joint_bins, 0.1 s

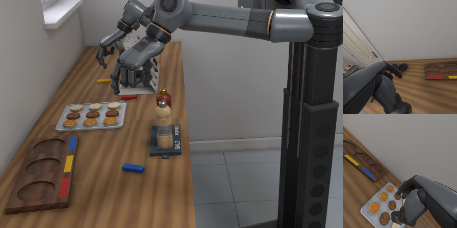R joints 45 80 -68 117 37 -52 74, 581 -285 1098, 0 0 -100, 100 -10 0, 45, tips 17 16 123, 26 77 125, 6 78 125, -13 40 67. L joints 25 77 -25 117 51 -69 72, 601 337 1221, 7 -19 -98, -91 -42 1, 46, tips 17 -4 124, 27 -88 125, 6 -44 75, -13 -40 66. Torso joints 867. Base. Camera 751 1391 1610, -21 -89 -41, -97 25 -6

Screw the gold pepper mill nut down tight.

128 128 130 123 132 125 131 120 128 128 128 128 128 128 128 128 128 128 128 128 128 128 128 128 128 128 128 121 128 128 128 128 128 128 128 128 128 128 128 128 128 128 128 128
